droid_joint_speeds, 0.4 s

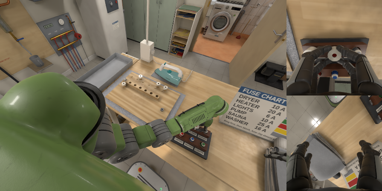R joints 29 -7 88 35 113 156 29, 468 -414 205, 0 1 -100, 58 81 1, 126, tips 18 -74 147, 18 74 147, -18 74 147, -18 -74 147. L joints -30 19 32 53 132 131 -102, 527 -59 62, -1 0 -100, 10 -100 0, 10, tips 20 12 145, 18 -14 145, -18 -11 144, -18 13 145. Torso joints 813. Base. Head 37 53. Camera 93 43 766, 48 37 -80, 60 -80 0

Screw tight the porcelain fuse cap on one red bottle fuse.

[0.00, 0.01, -0.01, 0.00, 0.00, 0.00, 0.00, 0.00, 0.000, 0.000, 0.000, 0.000, 0.000, 0.000, 0.000, 0.000, 0.000, 0.000, 0.000, 0.000, 0.00, -0.02, 0.09, -0.10, 0.03, -0.05, -0.75, 1.00, 0.001, 0.006, 0.003, 0.000, -0.011, 0.005, 0.000, -0.010, 0.004, 0.000, 0.013, 0.007, 0.000, 0.000, 0.000, 0.000, 0.00, 0.00]
